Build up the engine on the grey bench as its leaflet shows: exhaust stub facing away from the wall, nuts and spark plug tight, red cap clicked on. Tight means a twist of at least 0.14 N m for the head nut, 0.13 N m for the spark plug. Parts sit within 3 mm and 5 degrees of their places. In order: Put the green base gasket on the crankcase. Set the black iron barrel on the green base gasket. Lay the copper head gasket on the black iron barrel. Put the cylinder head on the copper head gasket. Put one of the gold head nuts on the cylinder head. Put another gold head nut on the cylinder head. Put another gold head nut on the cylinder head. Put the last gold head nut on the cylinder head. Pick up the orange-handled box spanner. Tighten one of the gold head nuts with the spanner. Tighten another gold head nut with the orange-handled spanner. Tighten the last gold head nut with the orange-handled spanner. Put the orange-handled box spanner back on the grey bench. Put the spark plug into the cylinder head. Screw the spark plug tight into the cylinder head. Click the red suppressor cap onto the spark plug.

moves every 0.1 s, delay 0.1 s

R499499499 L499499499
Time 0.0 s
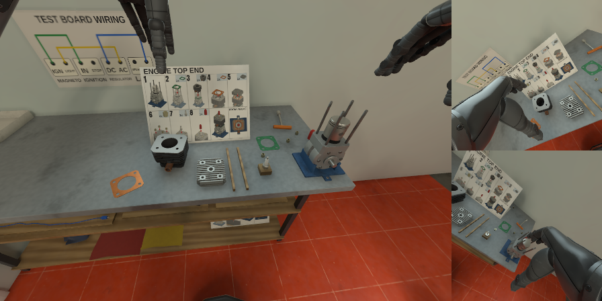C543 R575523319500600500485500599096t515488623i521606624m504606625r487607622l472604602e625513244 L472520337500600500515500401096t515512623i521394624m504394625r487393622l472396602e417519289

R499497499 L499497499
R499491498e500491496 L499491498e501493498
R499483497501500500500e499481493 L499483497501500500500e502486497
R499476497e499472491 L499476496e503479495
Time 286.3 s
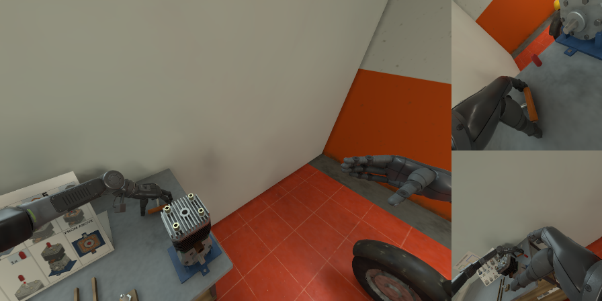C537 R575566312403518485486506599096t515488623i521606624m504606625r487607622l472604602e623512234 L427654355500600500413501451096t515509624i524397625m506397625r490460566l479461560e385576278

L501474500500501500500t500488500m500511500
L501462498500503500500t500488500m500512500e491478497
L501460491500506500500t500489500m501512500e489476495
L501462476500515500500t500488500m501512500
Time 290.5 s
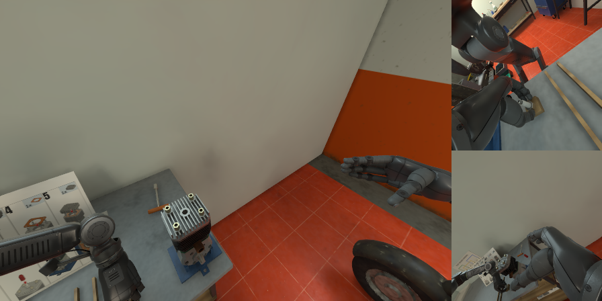C537 R575566312403518485486506599096t515488623i521606624m504606625r487607622l472604602e623512234 L432649281500600500441500581021t515471624i524436625m506435625r490459566l478461560e369570256

Lt500501500i500505500m500505500
Lt500496499i499501499m500501499
Lt501489497i499503499m500503498r500500497l501500498
Lt501482494i498505498m499505497
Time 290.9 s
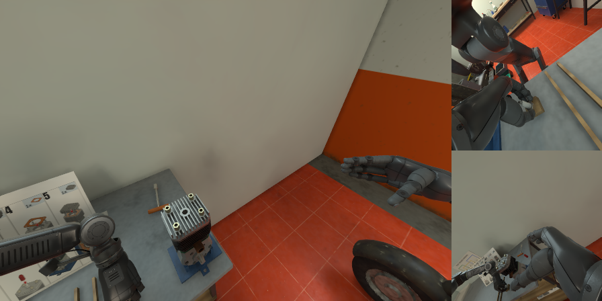C537 R575566312403518485486506599096t515488623i521606624m504606625r487607622l472604602e623512234 L432649281500600500441500581018t515472625i524439625m506439625r490459566l478461560e369570256

L500498501i499507498m499507497r500500497l501500497
L500493500i499509497m499508497r500500497l501500497
L500488500t501486496m500508497
L499486500r500500497l501500498
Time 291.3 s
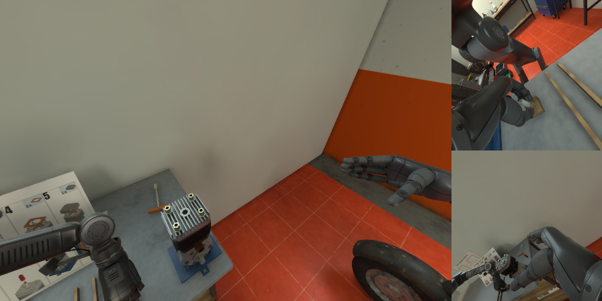C537 R575566312403518485486506599096t515488623i521606624m504606625r487607622l472604602e623512234 L432648281500600500441500581015t515468623i524437625m506438625r490460562l479461557e369569256

L499483501r500500497l500500498e498491499
L499479501e497489498
L500481500t501485495r500499497l500500498
L500489500
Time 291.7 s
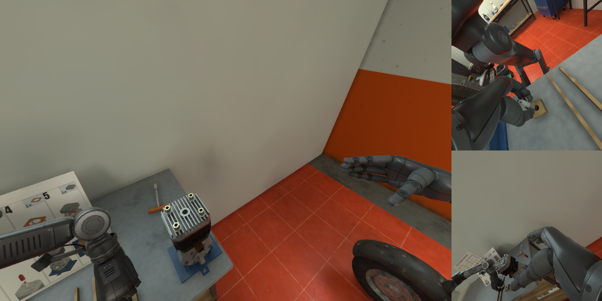C537 R575566312403518486486506599096t515488623i521606624m504606625r487607622l472604602e623512234 L432641281500600500441500581015t515468624i524439625m506438625r490460559l479461554e368566255

hold
Lr500499499l500499499
hold
hold
Lr499499499l500499499
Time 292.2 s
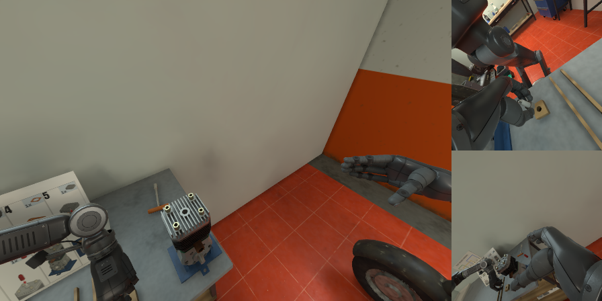C537 R575565312403518486486506599096t515488623i521606624m504606625r487607622l472604602e623512234 L432639281500600500441500581015t515468624i524439625m506438625r490458556l478459551e368565255

hold
hold
L499501501
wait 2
L500499500
L500496500500499500500
